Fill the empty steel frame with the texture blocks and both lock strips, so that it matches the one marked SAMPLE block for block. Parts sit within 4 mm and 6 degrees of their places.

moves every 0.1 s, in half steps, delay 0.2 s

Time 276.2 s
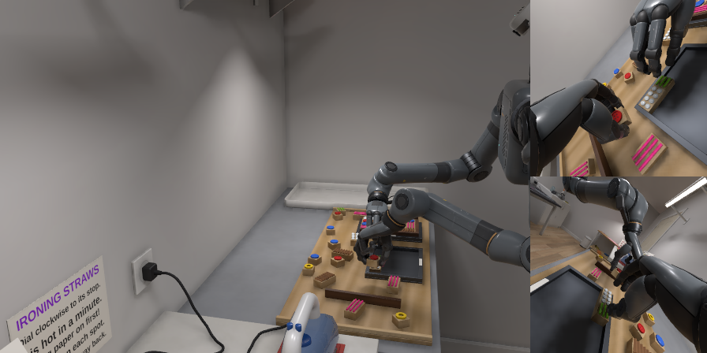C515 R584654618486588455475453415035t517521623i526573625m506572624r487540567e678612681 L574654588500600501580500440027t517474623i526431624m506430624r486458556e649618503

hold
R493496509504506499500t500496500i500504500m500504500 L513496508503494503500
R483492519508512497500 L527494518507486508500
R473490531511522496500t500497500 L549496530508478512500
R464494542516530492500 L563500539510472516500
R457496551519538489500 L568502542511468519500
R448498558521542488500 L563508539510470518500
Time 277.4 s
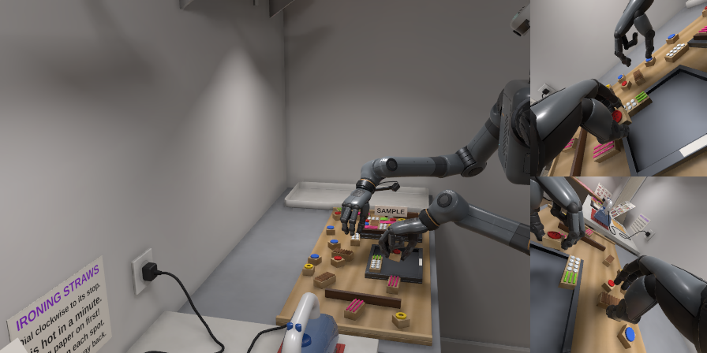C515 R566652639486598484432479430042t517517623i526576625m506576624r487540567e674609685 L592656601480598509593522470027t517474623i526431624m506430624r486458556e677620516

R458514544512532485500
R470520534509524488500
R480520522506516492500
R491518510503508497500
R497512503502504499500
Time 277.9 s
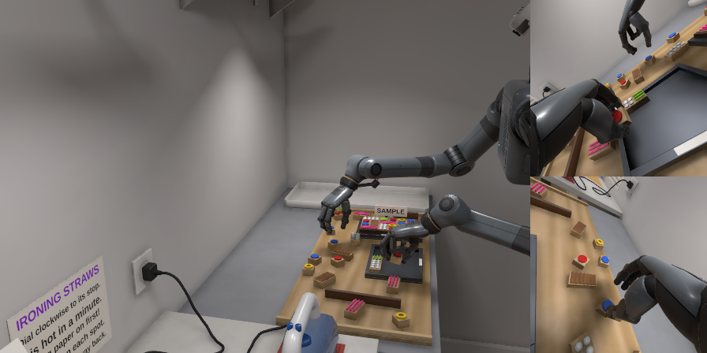C515 R554655653498600499411498454042t517517623i526576625m506576624r487540567e663607681 L593658601479597510593523472027t517474623i526431624m506430624r486458556e678620516

hold
hold
R500500500 Lt500490498m500504499
hold
hold
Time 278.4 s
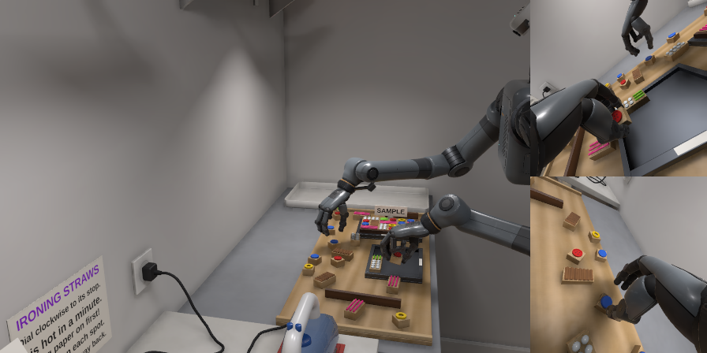C515 R553658654500600501409500458042t517517623i526576625m506576624r487540567e662607680 L593658601480597510593523472027t517474623i526431624m506430624r486458556e678620516

R502512499 L497510499494496500500
R503524501 L494520500490492501500
R503538501 L494526500492494501500
R503542501 L497530497
R502540499 L499528496
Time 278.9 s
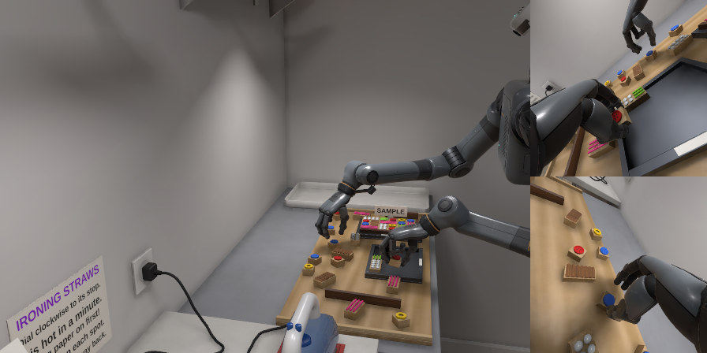C515 R553661654500600501409500458042t517517623i526576625m506576624r487540567e662608679 L592661601479598505594522474027t516474623i526431624m506430624r486458556e678620518

R502532499 L501524496
R500522500 L500514494
R501514502t500503500i500498500m500498500 L499508492t501493498i500503499m500503499
Rt500509500i499492500m500492500 Lt500498500i500501500m500501500
Rt500505500i499494500m500494500 L499502498t500501500i500499500m500499500
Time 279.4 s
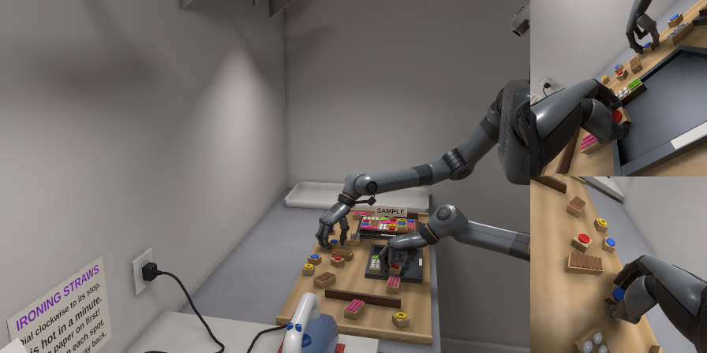C515 R553670655500600501409501458042t517517623i526576625m506576624r487540567e662609677 L592667599479598504594521474027t516474623i526431624m506430624r486458556e677621519

R499500498t500505500i500498500m500499500r500500499 Lt500502500i500499500m500499500
Rt500500501i500498500m500499500r500500501 Lt500503500i500498500m500498500
Rt500503500i500495500m500496500 Li500498500m500498500
Rt500504500 Lt499503500
Rt500501500i500500499m500495500 Lt499504501
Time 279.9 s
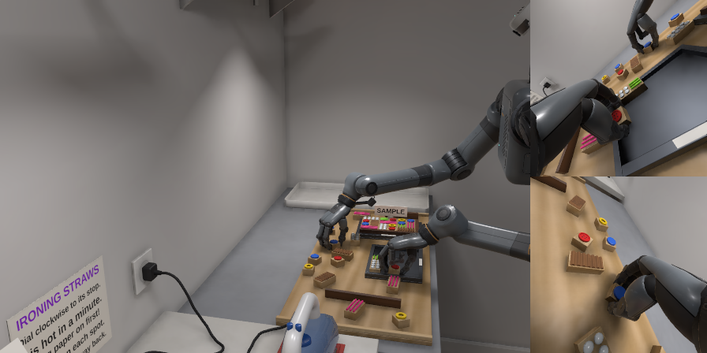C515 R553671655500600501409500458031t517523624i526571625m506571624r487540567e662609677 L591667599479598504594521474030t517475623i526428625m506428625r486458556e677620518

Rt500505499i500499500m500500499r500500499 Li500501500m500499500
Rt501509498i500497499m500499499r500500497 Lt499505501
Rt501513497i500494499m500497498 Lm500499500
Rm500495499r500500497 Lt499506501
Rr500500497 Lt499506500
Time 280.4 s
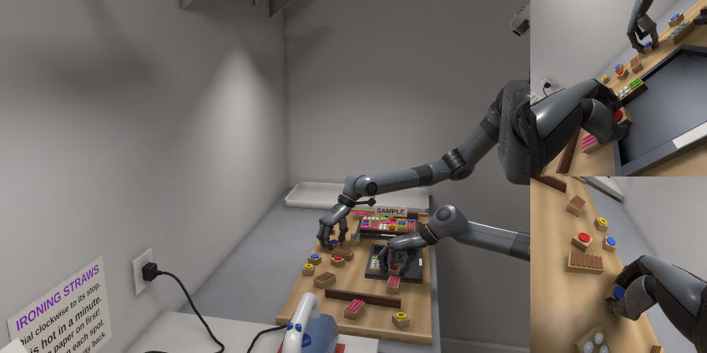C515 R553670655500600501409500458028t517524624i526569625m506569624r487540566e662609677 L591667599479598504594521474032t517476623i526427625m506427625r486458556e677620518

Rr500500497 Lm500499499
R500498500r500500497 L502502499501500504500e497498492
R500492500 L504498501506500517500
R500484500m500495498r500500497 L508492499511502530500m500501501
R502470499 L511490500513504536500
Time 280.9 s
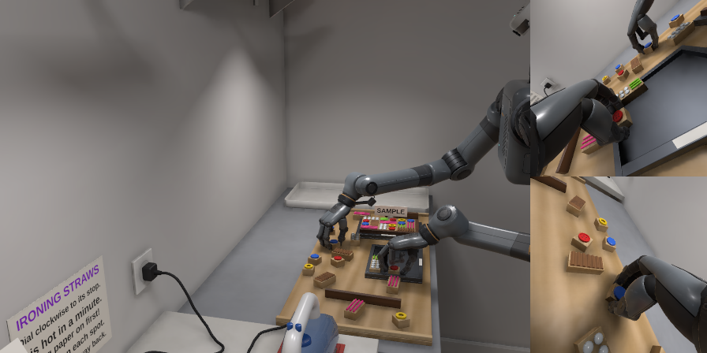C515 R553670655500600501409501458027t517525624i526569625m506569625r487540561e662609677 L591667599476597505594524474036t516479623i526428625m506426624r486458556e677620518

R502458499 L510492503513504531500t500500501r500500501
R500452500r500501498 L499496504509502518500t501499500m500501500r500501505
R498452501 L487500505t501498500
R498462501 L480500505i500499500r500501505
R500476500r500501499 L480500503r500501505
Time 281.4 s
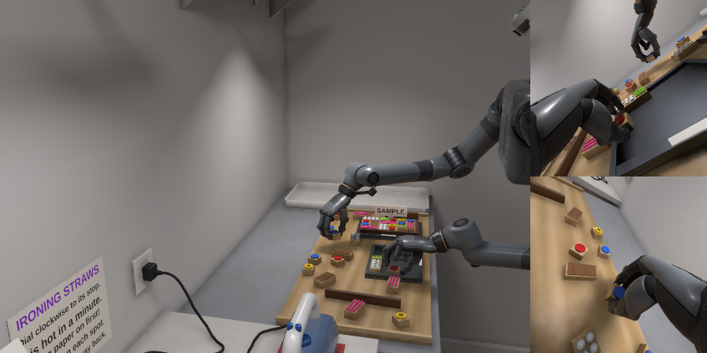C515 R554660654500600501409500458027t517525624i526569625m506569624r487541558e662608679 L592664600455588514585547476037t516481624i526428625m506427625r487458559e679618511

R500486500 L480498503r500501505
L482498502
R500498500 L486500503
L490500501
hold
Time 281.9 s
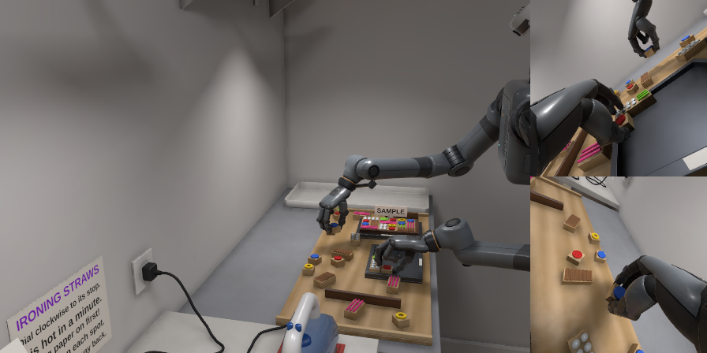C515 R553655654500600501409500458027t517525624i526569625m506569624r487542557e662607680 L586664601455588514585547476036t516480624i526427625m506427625r487460566e676619513

hold
L504498501t501498500
L508496499
L511488500
L509480501
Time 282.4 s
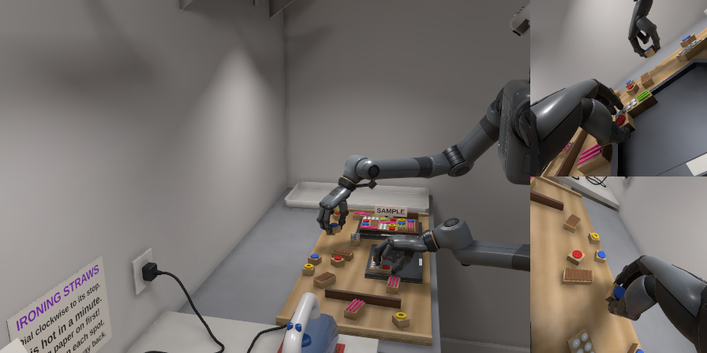C515 R554655655500600501409500458027t517525624i526569625m506569624r487542557e662607680 L586664601455588514585547476036t517480624i526427625m506427625r487460566e676620514

L507468502
L504460501r500500501
L500462500
L500468500
L500480500
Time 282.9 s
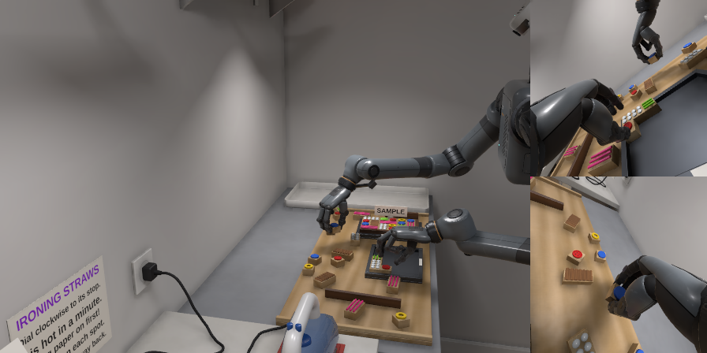C515 R554655655500600501409500458027t517525624i526569625m506569624r487542557e662607680 L588656601455588514585548476035t517479624i526427625m506427625r487460566e679619513

L500490500
hold
hold
hold
R511496488498504501500 L484494497499504496500t500504500i500497500m500496500
R522492473499510503500 L465488491497510491500
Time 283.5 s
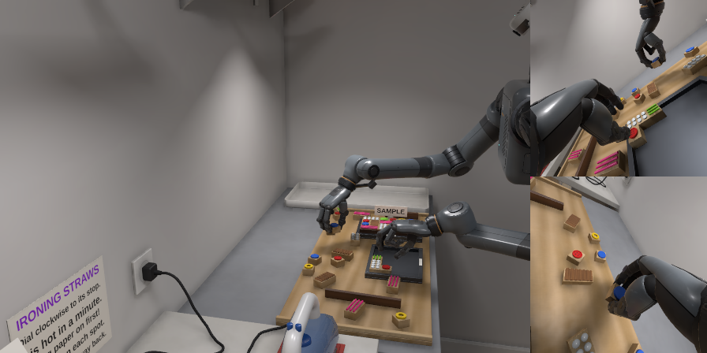C515 R554655654500600501409500458027t517525624i526569625m506569624r487542557e662607680 L588653601455588514585548476035t517479624i526427625m506427625r487460567e680618514

R537492455498514505500 L442488484495516485500m500497500e438510481
R551496440498520507500 L421490479493522479500e400508467
R561500428499526509500 L401494478489528474500e362498457
R568502417500528511500 L390496475486532471500e337480453
R573502413500530511500 L387496474484534472500e331460460
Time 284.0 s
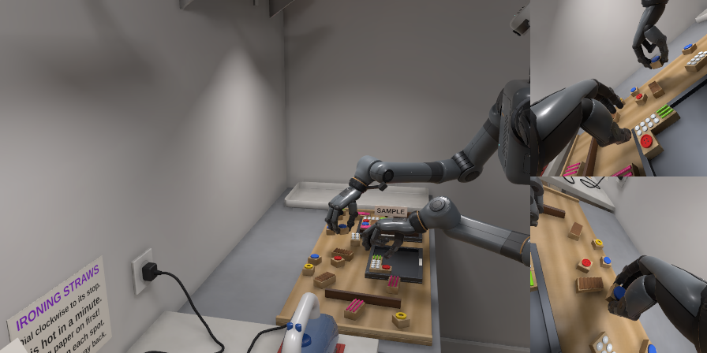C515 R560654648497600499406497466027t517525624i526569625m506569624r487542557e671613677 L579651599463592515586540467042t517483624i526424625m506424625r487460567e667620510

R574502410500530511500 L390496475484534472500
R575502412500530511500 L402500479485528476500
R573502413500530511500 L420508484487522481500
R573504413501530510500e568508421 L445516488491516486500
R573506413501530510500e549500451 L465520491493510492500
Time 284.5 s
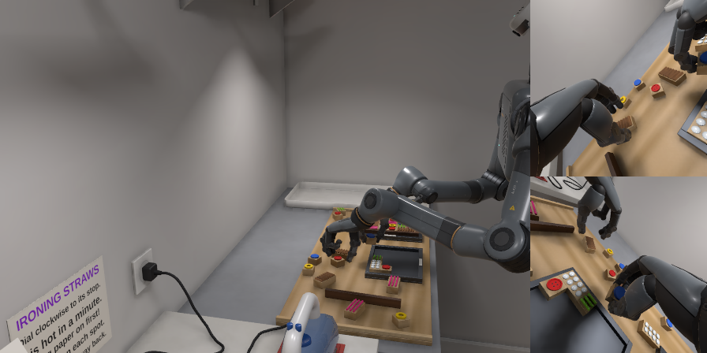C515 R580654623486599501401486496027t517525624i526569625m506569624r487542557e692624658 L548651592493600506576509436042t517483624i526424625m506424625r487460567e625609502

R566512422503526509500e529498475 L483518495497506497500
R552518437503520508500e511500490 L496512499
R537520455502514506500e504502492 L500506500
R524520471501510504500e505500490 L501504502
R514516485
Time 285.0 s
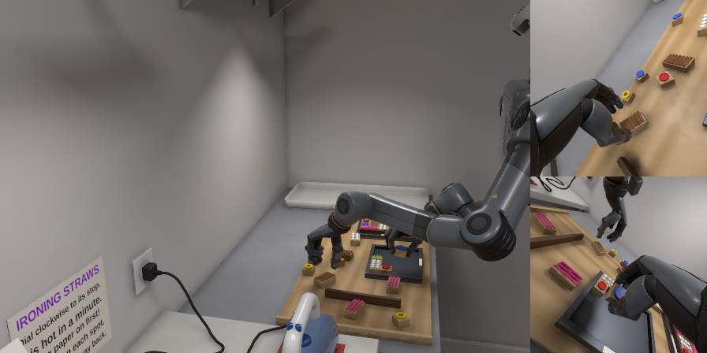C515 R598656602477597507405476521027t517525624i526569625m506569624r487542557e704625646 L539655589500600501570501428042t517483624i526424625m506424625r487460567e615604504

R504512494
Rt502510498i499494499r500501500
R500502500
hold
hold
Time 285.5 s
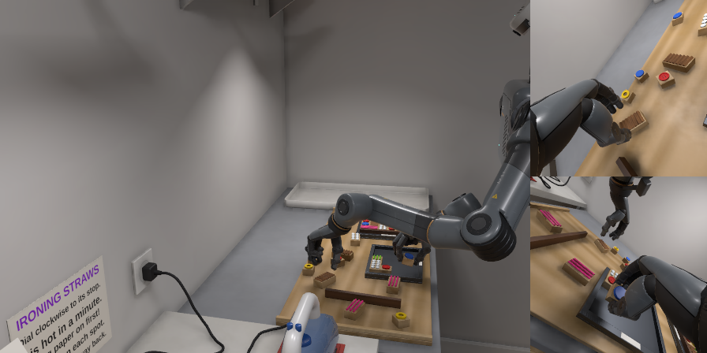C515 R601659598476597509406475525027t517525624i526569625m506569624r487542557e705625645 L539656590500600501570501429042t517483624i526424625m506424625r487460567e615605504

R494508500502502499500 L503512501
R487520500505504496500 L503526503
R489528500 L503538503
R495532498 L503544501
R499528498 L503542501
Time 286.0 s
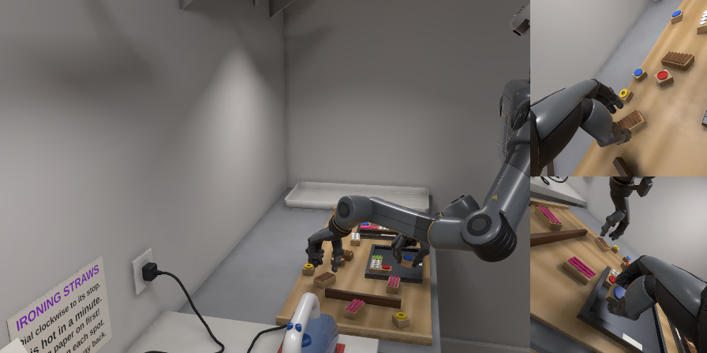C515 R600661598477597510406475525027t517525624i526569625m506569624r486543557e703625644 L540659590500600501570501429042t517483624i526424625m506424625r487460567e616605505

R502522499 L503534501
R501514496 L502524499
R497508492 L500514500
hold
R499508496 L498502501
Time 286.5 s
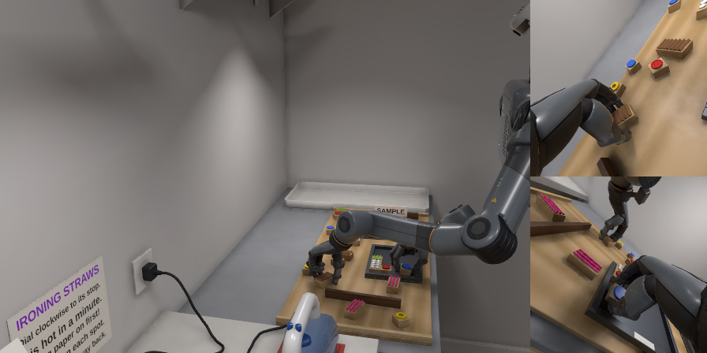C515 R599667597478597511406476526027t517525623i526569625m506569624r486543557e702625643 L540668590500600501570501429042t517483624i526424625m506424625r487460567e617608508

Rt503507499i500495499m500496499 Lt500496500i500503500m500503500
Rt501502500i500498500m500498500 Lt500490500i499508500m500509500
Rt500499500i500501500m500501500 Lt500497500i500501500m500501500
Rt500498500i500501500 Lt500494499i500502499m500503499r500500499
Rt501497500i500502499m500501499 Lt500497500i500504500m500504500r500501500
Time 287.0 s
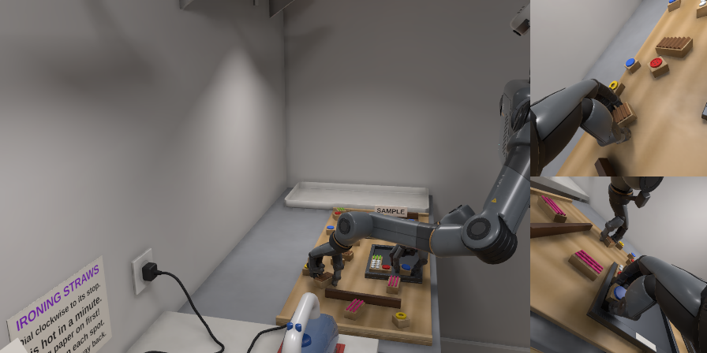C515 R599668596478597511406476526027t515526623i526569625m506570625r486543557e701625642 L540669590500600501570501429036t517479624i526427625m506427625r487460567e618608508

Rt501496500i500502499m500502499 Li500504500m500505500r500501500
Rt501495501i500502500 Lt500502500i500500501m500499500
Rm500502500 Lt500497499i500499500m500500499r500499500
Rt502494501 Lt500492498i500501499m500502498r500499498
Rt502493501 Lt500490498i500504499m500505499r500500497
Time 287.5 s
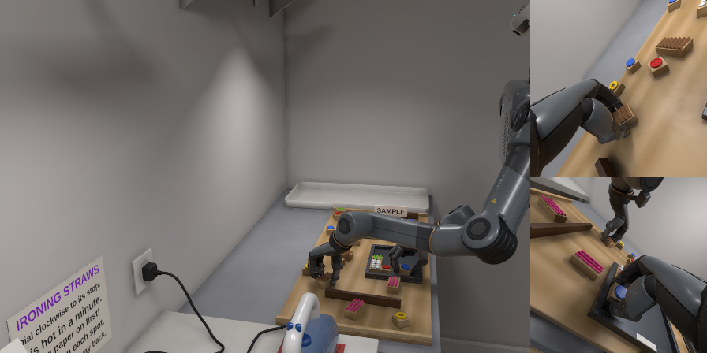C515 R599668596478597511406476526031t515525623i526572624m506573624r486543557e701625642 L540669590500600501570501429030t517476624i526430625m506430625r487461567e618608508

Lr500500497
Rt502492501 Lt501491498i500505499m500506499r500500497
R503506501501502504500t502492501 Lr500500497
R505502502503502516500t502491501m500501501 L500494500r500500497
R510496503506500528500m500499500 L500486500r500500497
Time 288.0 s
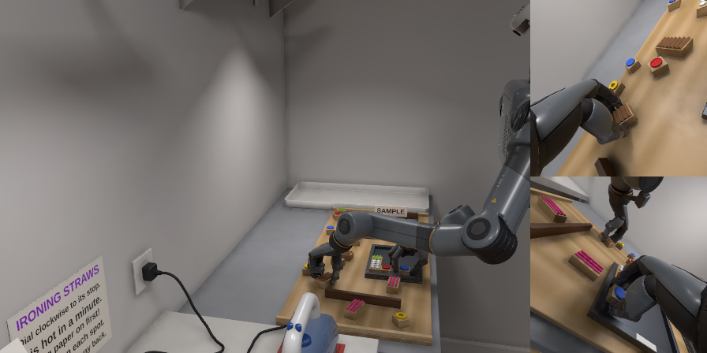C515 R599668596478597511406476526032t515524623i526573625m506574624r486543557e701625642 L540669590500600501570501429028t517474623i526430625m506430624r487460563e618608508

R512494504505500532500t501492501m500498500 L500470500
R510492505504500528500 L500456500r500499497
R499496504502500518500t499495501 L500450500
R489500504t498496501 L500452500
R482500504t498498500 L500462500r500499499
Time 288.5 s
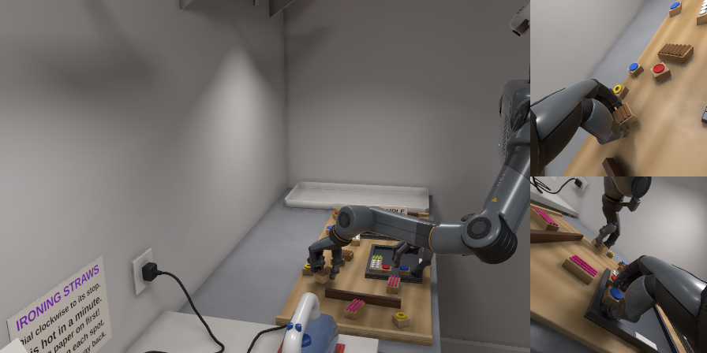C515 R600665597458589514414455525037t518519624i526573625m506573624r486543557e704624648 L540663590500600501570501429027t517474623i526430624m506431624r487460559e617607506

R480500505t498501500 L498474501
R480502503t499502500 L498486501
R482500502t499503500
R486500503t500503500
R491500503t500502499
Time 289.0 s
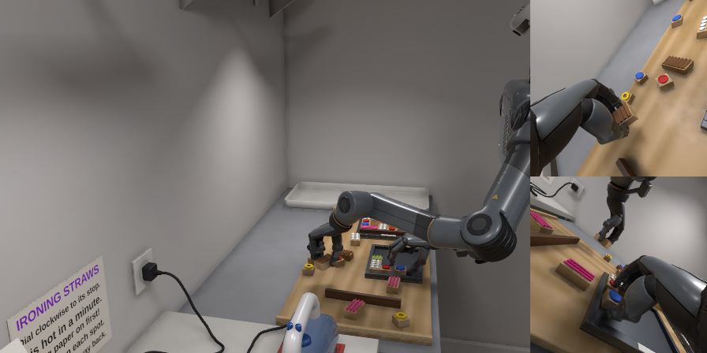C515 R595665598455588515416453525039t515517624i526573625m506572624r486543557e701625648 L540654590500600501570501429027t517474623i526430624m506431624r487458557e616605504

Rt501502499r500500501
Rt501503499
R503498501t501504499
R508496499t500504500
R511488500t500504500
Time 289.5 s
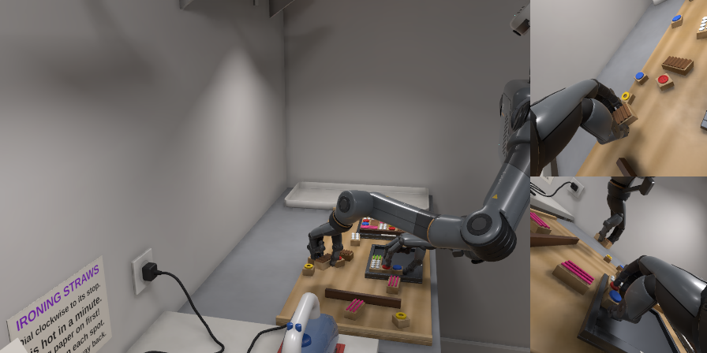C515 R593665598455588515416452525038t516518623i526573625m506572624r486543557e700625648 L540654590500600501570501429027t517474623i526430624m506431624r487458557e615605504

R509478501e505500509
R506468500t501500500r500498504
R504460499t501499500r500499505
R502462499r500499505 L500498500
R500468500t500499500r500499505
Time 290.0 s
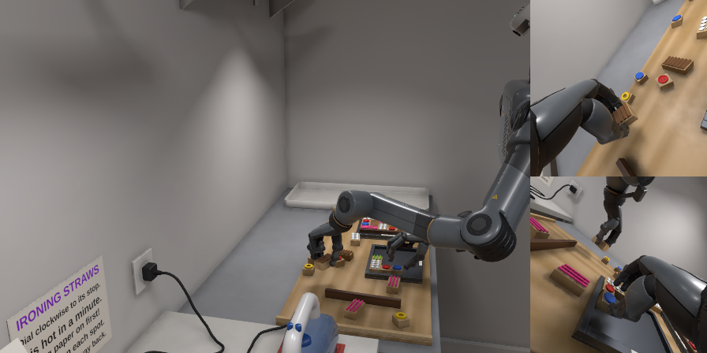C515 R595661599455588515416452525034t516522623i526573625m506572624r487542558e701625649 L540654590500600501570501428027t517474623i526430624m506431624r487458557e615605504

R500480500r500499504
R500490500r500499503
hold
hold
hold
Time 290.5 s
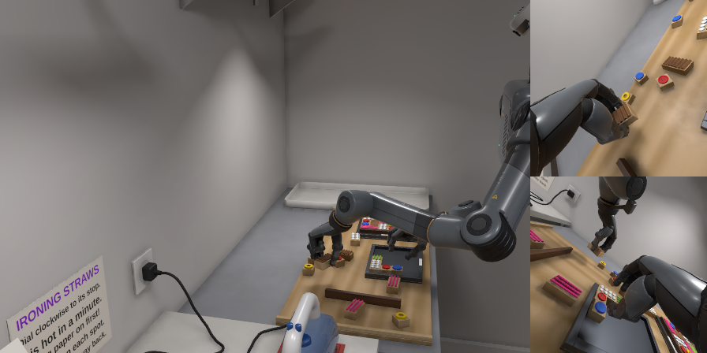C515 R595653599455588515416452525035t517521623i526573625m506572624r487541566e702625648 L540654590500600501570501429027t517474623i526430624m506431624r487458557e615605504

R497496516499498498500t500496500i500503499m500504500 L515494505497508499500
R492492537499494496500 L532490512497518497500
R486492562498492494500i500503500 L550490523497530497500
R480492581497492491500 L568492531494538496500
R476494600498490488500e501482570 L583496539492546494500
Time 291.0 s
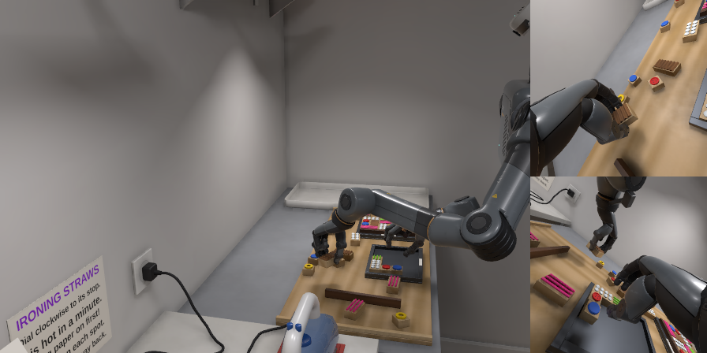C515 R594652604456589513414454523041t517518623i526575624m506576624r487540566e703624651 L545653592501600499563499422027t517474623i526430624m506431624r487458557e615604503

R471494612498488488500e498476584 L593498542492554494500
R469494617498488488500e494468587 L598500544492556494500
R472496618498488488500e493462587 L600500543490556495500
R471498616498488488500e489454589 L602500543490558497500
R471498616498488488500e482446589 L599502541490556497500
